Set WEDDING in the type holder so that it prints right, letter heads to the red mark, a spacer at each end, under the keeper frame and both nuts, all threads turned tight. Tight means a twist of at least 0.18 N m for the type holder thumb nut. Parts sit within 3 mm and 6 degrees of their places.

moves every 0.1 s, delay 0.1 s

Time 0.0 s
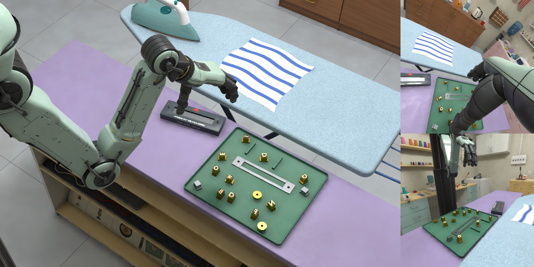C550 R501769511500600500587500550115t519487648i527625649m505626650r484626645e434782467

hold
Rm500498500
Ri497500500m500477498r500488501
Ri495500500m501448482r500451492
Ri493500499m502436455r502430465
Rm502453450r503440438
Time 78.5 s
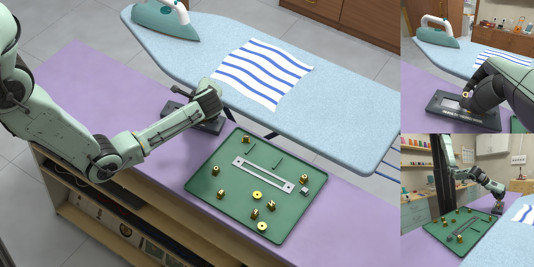C550 R492831565460588528546493588004t519539648i521570650m508554576r487552567e434781471

hold
hold
R500504499
R501509499500501500500
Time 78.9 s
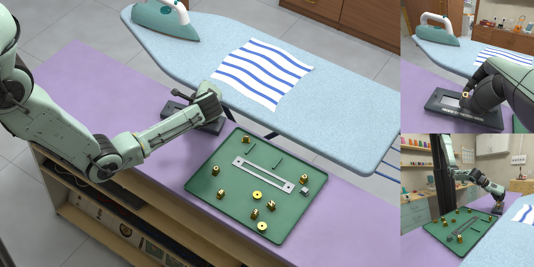C550 R492833565461588528546493588004t519539648i521570650m508554576r487552567e434781471

R502509499
R502508500
R501506500
R500504500
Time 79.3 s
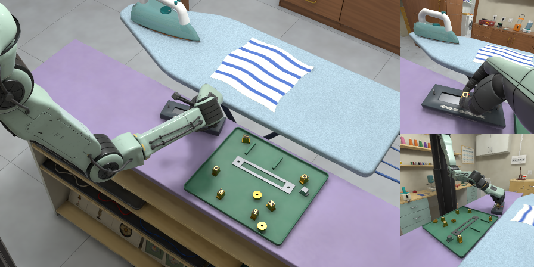C550 R493837565461587528547493588004t519539648i521570650m508554576r487552567e435780471

R500503500
R500503500
R499502499t504519494
hold
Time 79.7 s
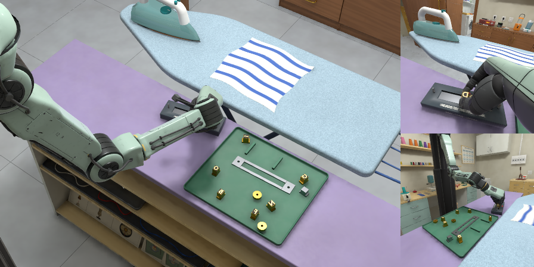C550 R493838565461588528547493588004t520539648i521570650m508554576r487552567e435780471

R499500499
R500500499498500501500
R500501500496500502500
R501503501494500502500
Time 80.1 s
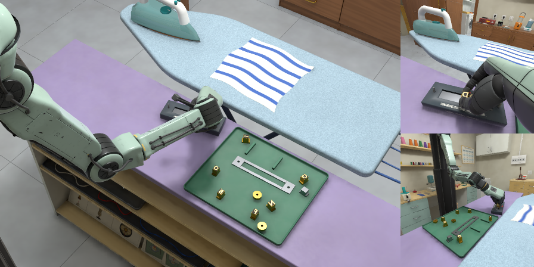C550 R492838565460588526547496588004t520539648i521570650m508554576r487552567e436780472

R502503502494500502500
R502502501495500502500
R503500500
R504500499
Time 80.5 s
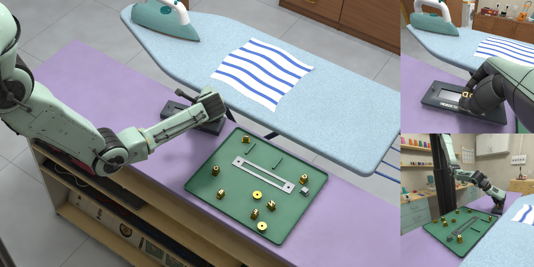C550 R493840565457588520547503588004t520539648i521570650m508554576r487552567e439778474

hold
R501501499
hold
hold
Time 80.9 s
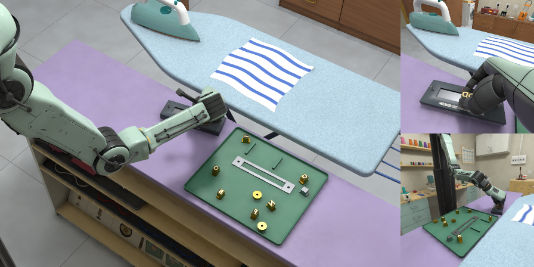C550 R493840565457588520547503588004t521539648i521570650m508554576r487552567e439778475

hold
Rt501514496i502486495
Rt501505499i501495499
Rt500499500i500501500
hold
R501500500t500499500i500501500
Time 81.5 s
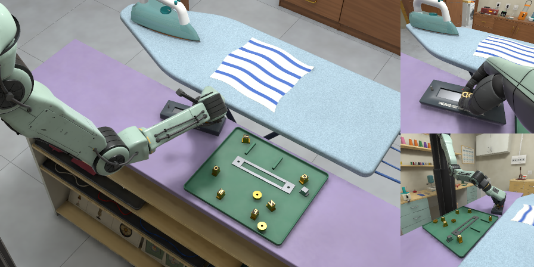C550 R494840565457588520547503588006t520537649i521572651m508554576r487552567e439778474

hold
Rt500498500i499503500
Rt500494499i499509499m500499503r500498504
Rt499493500i498510499m500497505r500497507
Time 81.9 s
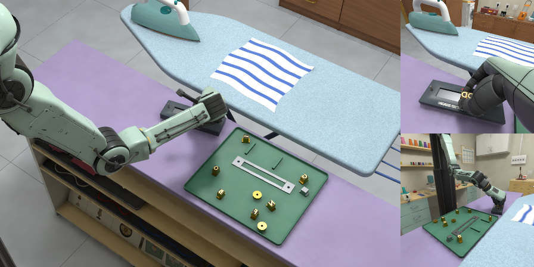C550 R494840565457588520547503588011t520535649i521575650m508554577r487552568e439778475

Rt499496500m500499509r500497508
R500498500t499500500i500501500m500501506r500499507
R500488500t500502500m500500504r500499505
R500477499500501500500t500502500i500498500m499500503r500500504
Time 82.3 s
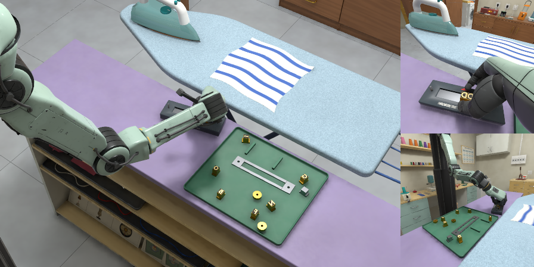C550 R494838565457588520547503588017t519531648i520581650m509553585r487549577e439778474

R504472496501504499500
R508474492502508499500m500500503
R512482489503512499500m500500503
R515491486505515498500
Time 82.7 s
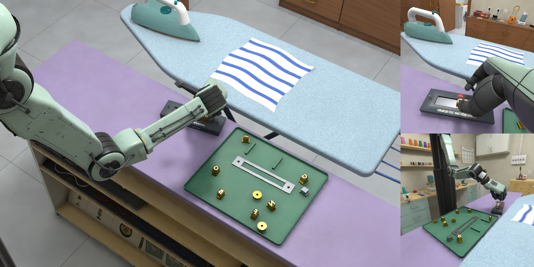C550 R497827562462588527557499582015t520532649i520581650m508552588r487549579e435781470

R516495484506517498500
R516495484506518499500m500501501
R516495485506517500500
R517496485506517501500
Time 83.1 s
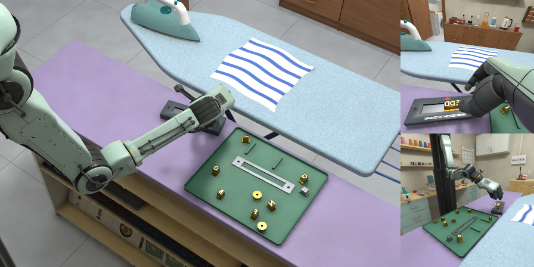C550 R505824556473586544577492564015t520532649i520581650m508552589r487549579e427784463

R518498484505517501500
R519499484503518501500
R520500484502518502500
R519502484501518503500
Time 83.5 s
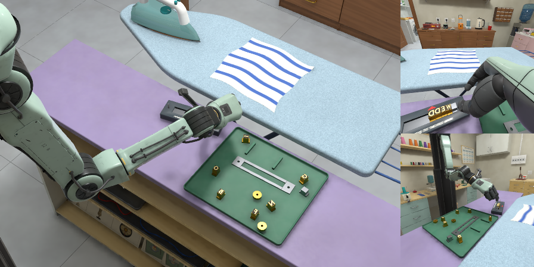C550 R514823549484582555591491540015t520532649i520580650m508553590r487549579e423786459

R520504484499518503500
R520506484497517503500
R520507485496517504500
R520508485495518504500
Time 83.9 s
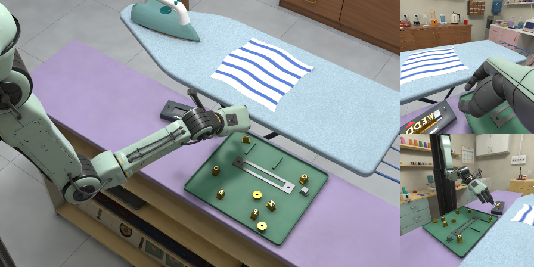C550 R523826541494583556599497515015t520532649i520580650m508553590r487549579e422786459

R519509485495518503500
R518509486495517503500
R516511488495514503500
R514514491496512502500
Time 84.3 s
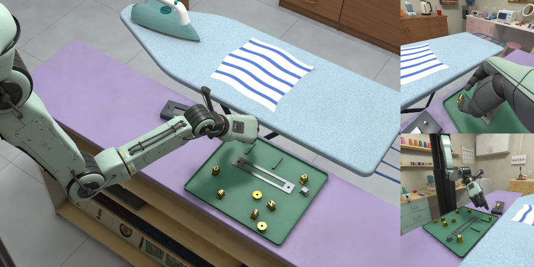C550 R532830535503586551599503490015t520532649i520580650m508553590r487549579e425785461

R508519495498507501500
R502520498
R499513499
R499504500
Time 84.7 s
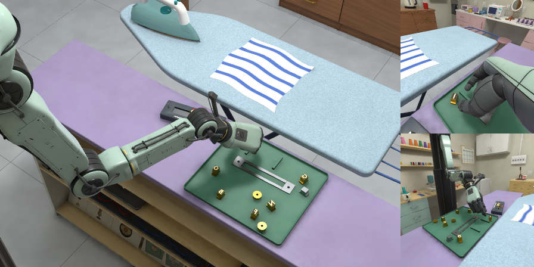C550 R534837533505587549599504484015t520532649i520580650m508553590r487549579e426785462

hold
hold
R501504505
R501508510499501500500
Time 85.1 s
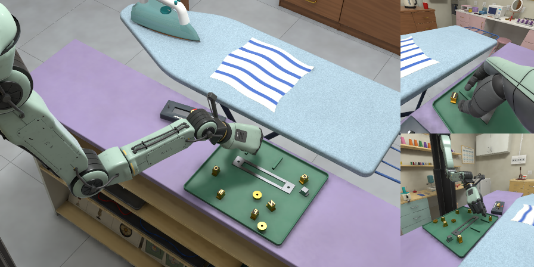C550 R534838534505587549599503484015t520532649i520580650m508553590r487549579e427785463

R501509513
R502509513
R502509511
R501507509
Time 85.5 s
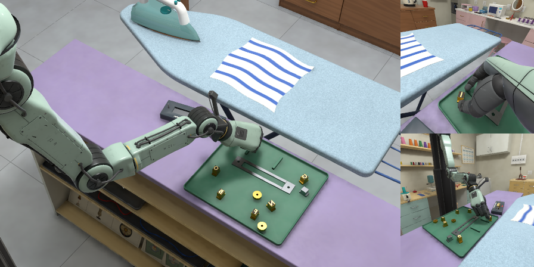C550 R535843540505588548598503483015t520532649i520580650m508553590r487549579e430783466

R500503505
hold
hold
Rt500501500
Rt500504500i500497500
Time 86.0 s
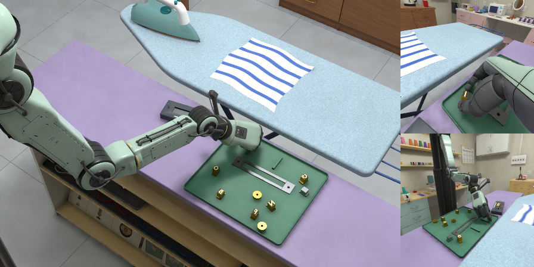C550 R535843541505587548598503483015t520533649i520580650m508553590r487549579e430783467

hold
Rt500504500i501496500
Rt500504500i501496500
R500500500
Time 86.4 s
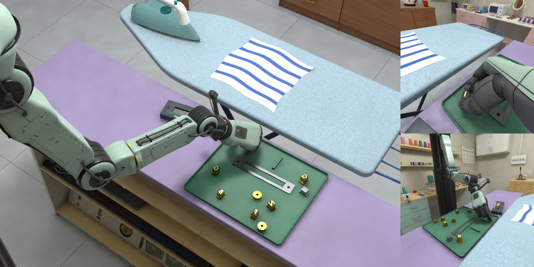C550 R535843541505587548598503483008t520537649i521576650m508553590r487549579e430783467

Rt500504500i500497500
Rt500504500i500497500
Rt500499500i500496500
Rt500505498i500495498m500500499r500500499
Rt501513496i502489496m500499496r500500496
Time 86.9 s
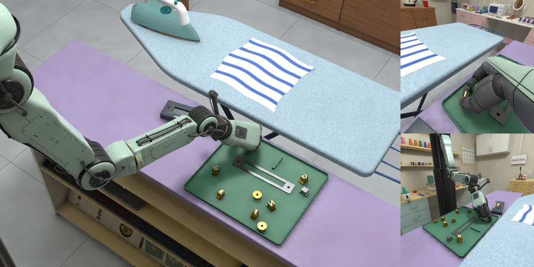C550 R535843541506587548598503483005t520539649i521573650m508553590r487549579e430783467

Rt502520493i503484494
Rt502518494m500500496r500500496
Rm500500496r500500497
Rm500500496r500500497
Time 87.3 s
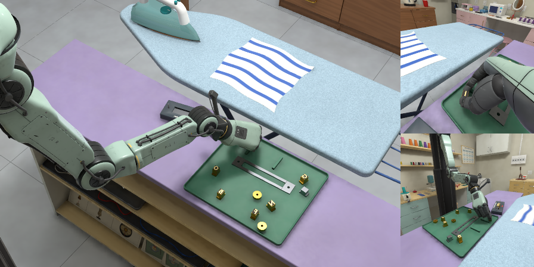C550 R535843541505588548598503483002t520542648i522573649m508552585r487549574e430783467

Rm500500496r500501497
Rm500500496r500501497
R500498500
R500487500m500500496r500501497
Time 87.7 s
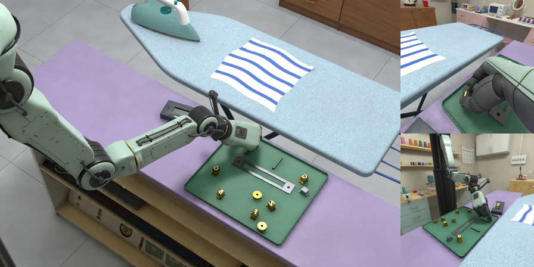C550 R535843541506587548598503483002t520542648i522573649m508552580r487550571e430783467

R499476500
R495471502501497499500
R490472505502493498500m500502498r500501498
R485479508503488497500
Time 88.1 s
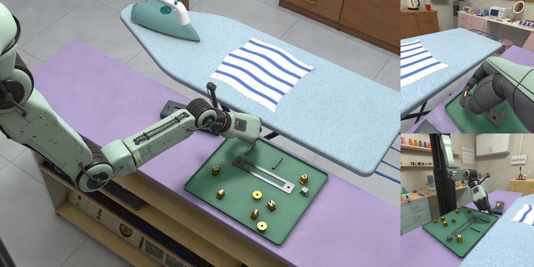C550 R532832542505587550599502488002t520542648i522573649m508553576r487551568e428784465

R480487511504484496500
R478490511504483495500
R477490511505482495500
R477491512505482495500
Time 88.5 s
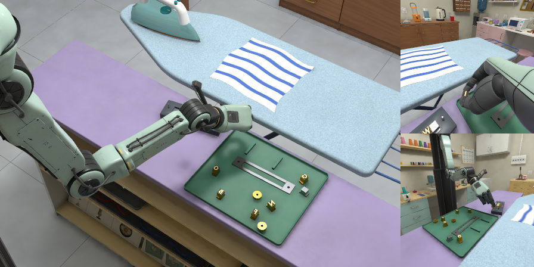C550 R523826547498584554599494513003t520542648i522573649m508554575r487551567e423786461

R477493512504482495500
R476494513503482496500
R476495513502482496500
R477496513501482497500
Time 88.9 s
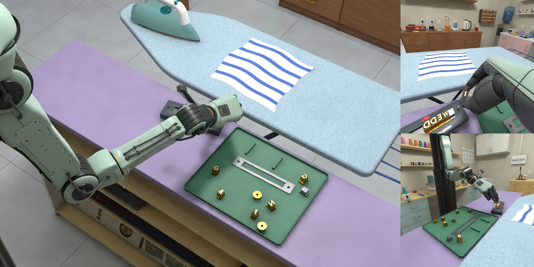C550 R512823553489582556591486538003t520542648i522573649m508554575r487551567e420787459

R477498514499482497500
R478500514497481498500
R478501513496481499500
R480502513496482500500
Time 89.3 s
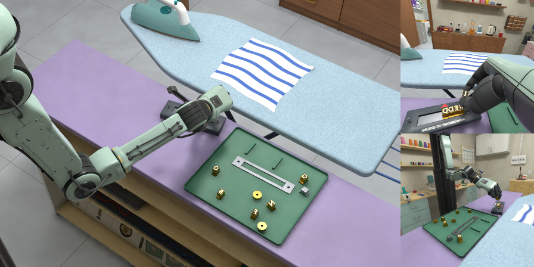C550 R502823559478585548577485563003t520542648i522573649m508554575r487551567e423786462

R480503513496482501500
R480502513496482502500
R480503513496482502500
R483506511497484502500
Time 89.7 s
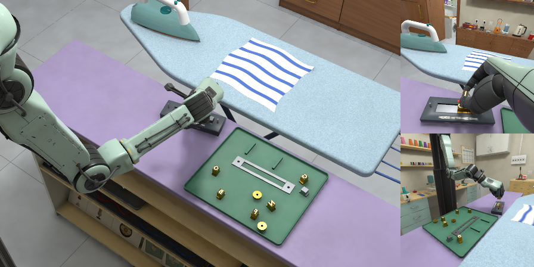C550 R492825564465587534557490582003t520542648i522573649m508554575r487551567e429783467

R487510508498488502500
R492516505499493502500
R497519502
R500513500
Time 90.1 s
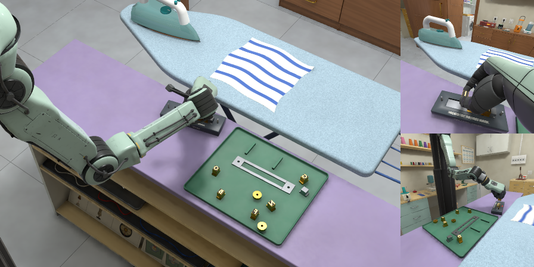C550 R488831566460587528547493588003t520542648i522573649m508554575r487551567e432782470

hold
hold
Rt503516495
hold
R500504500500500499500
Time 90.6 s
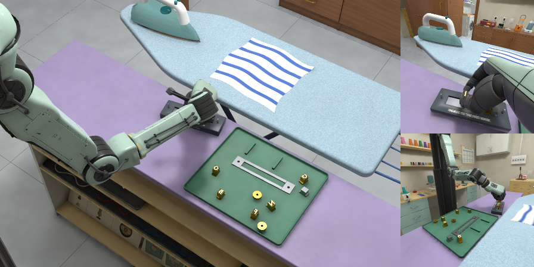C550 R488832566460587528547493588003t520541648i522573649m508554575r487551567e432782470

R500508499
R500510499
R501508500500500499500
R501506500
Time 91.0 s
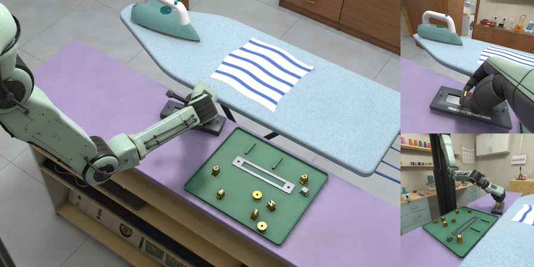C550 R488836566460587528547493588003t520541648i522573649m508554575r487551567e432782470

R501504500
R500503500
R500503500
R499502499
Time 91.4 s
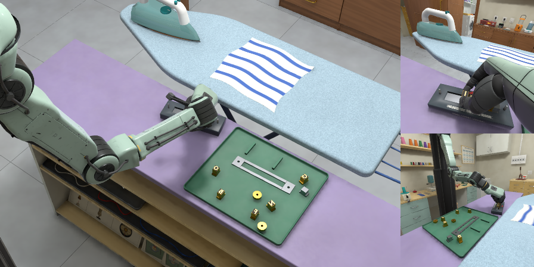C550 R488838566461588528547492588003t520541648i522573649m508554575r487551567e432782470

R499501498
R499501498499500500500
R500500499498500501500
R500501501496500502500
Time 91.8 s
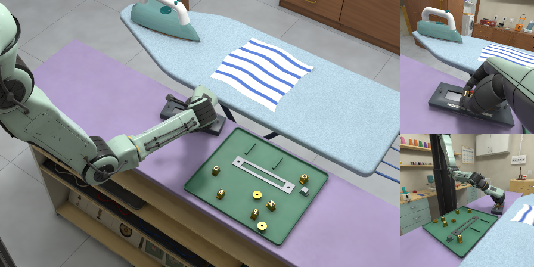C550 R488838566461588527547493588003t520542648i522573649m508554575r487551567e432782470

R501502502494500502500
R502502502494500502500
R503501501496500502500
R503501500498500501500
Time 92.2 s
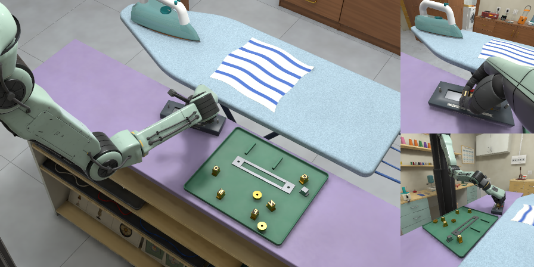C550 R489839566458588521547502588003t520542648i522573649m508554575r487551567e435780473

R504500499
hold
R501501500
hold
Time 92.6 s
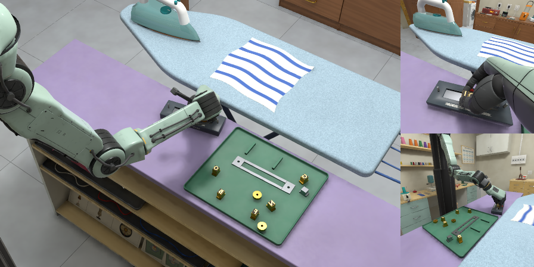C550 R490840566457588520547503588003t520541648i522573649m508554575r487551567e436779474

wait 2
Rt502508498i501492498
Rt499500500i500499500
Rt500499500i500501500
hold
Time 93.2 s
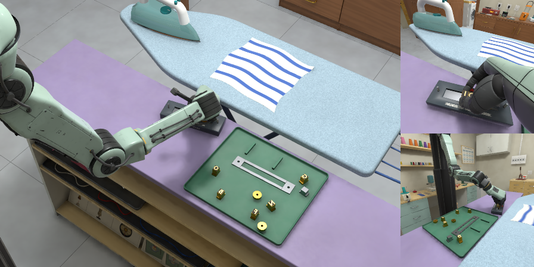C550 R490840566457588520547503588005t520540648i522574650m508554575r487551567e436779474

Rt500500499i500501500
Rt500499500i500501500
Rt500497500i499504500
Rt500497500
Rt500496500i500502500m500499502r500499502
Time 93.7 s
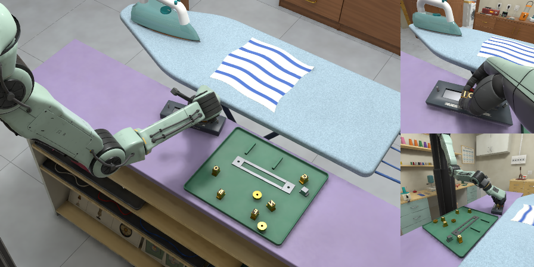C550 R490840566457588520547503588010t520537648i521578650m508554575r487551567e436779474

Rt500497500i500501500m500499507r500498506
R500494500t500497500r500497508
R500482499i499501500m500500507r500498508
R501474496500499498500m500501505r500499506
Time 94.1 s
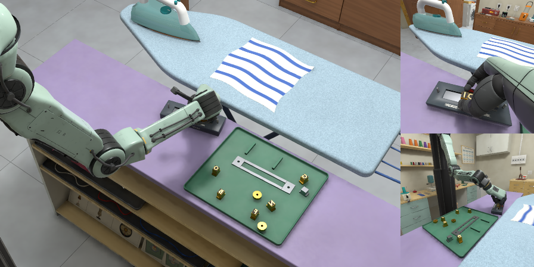C550 R490836566457588520547503588014t520533648i521579650m508553583r487548575e436780473

R505472491502498495500m500500503r500500504
R509477485504496492500m500500503
R512485479505495488500
R514492475506494485500m499500502r500500501
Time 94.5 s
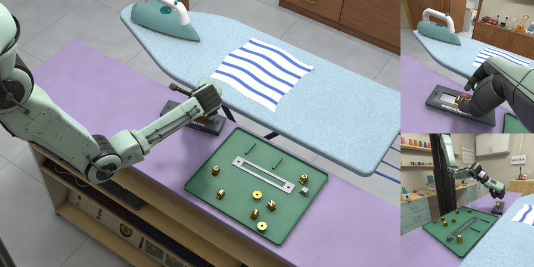C550 R494826559469592523542492590014t520533648i520579650m508553587r487548579e433782469

R515494474505494484500m499500502
R516494473505493484500
R516494472504492485500m500499502
R518495470503492485500
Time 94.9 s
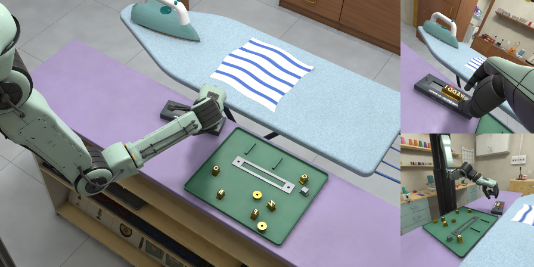C550 R501824548489596528528476593014t520533648i520579650m508553589r487548580e428784462

R520496468502492485500
R522496465501490486500
R523497463500489487500
R526498461498488487500
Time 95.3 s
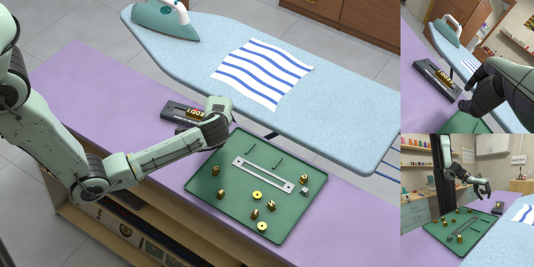C550 R511822532507595530508470595014t520533648i520579650m508552590r487548580e430785457

R528499459497487488500
R529500458496487489500
R529502457495487490500
R528503457495487490500
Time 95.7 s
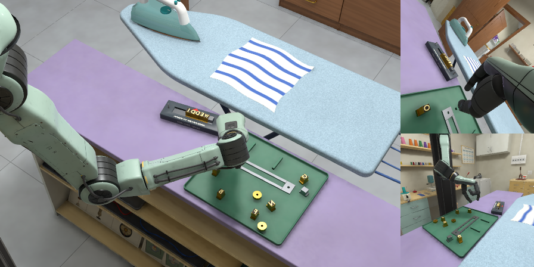C550 R524822513518594528484475596014t520533648i520579650m508552590r487548580e439782454

R528505457495487489500
R528507458496488488500
R527509459498488487500
R526511459498489487500
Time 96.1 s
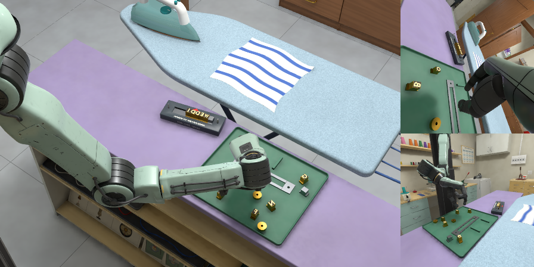C550 R537825494530591528462484591014t520533648i520579650m508552590r487548580e450777449

R525513460498489487500
R522514465498490488500
R518516472499493489500
R512518482499495493500
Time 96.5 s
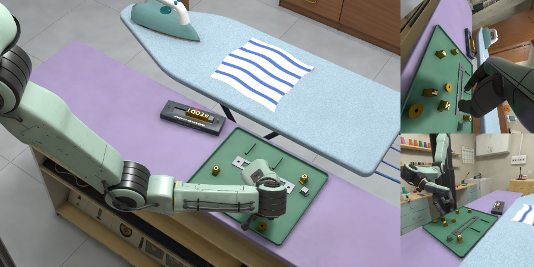C550 R547831479542585533447494585014t520533648i520579650m508552590r487548580e458772443

R505520492499498497500
R501515499
R499507501
R500501500
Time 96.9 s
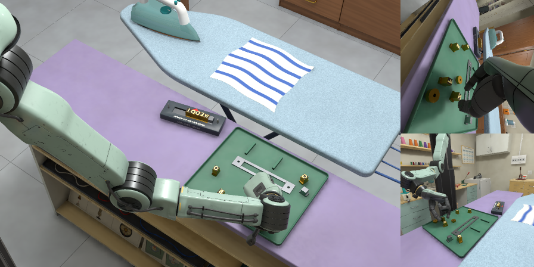C550 R548837477544584533445496584014t520533648i520579650m508552590r487548580e460771442

hold
hold
R501507502
R503513503499500500500
R504514503
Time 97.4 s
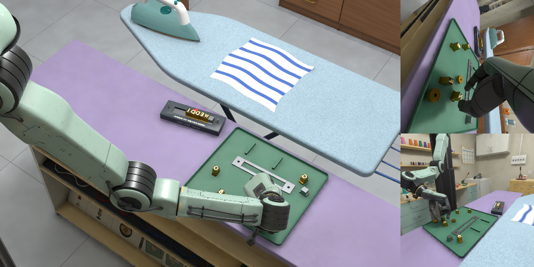C550 R548839477544584533446496584014t520533648i520579650m508552590r487548580e461770442

R502511503
R501506502
R500501500
hold
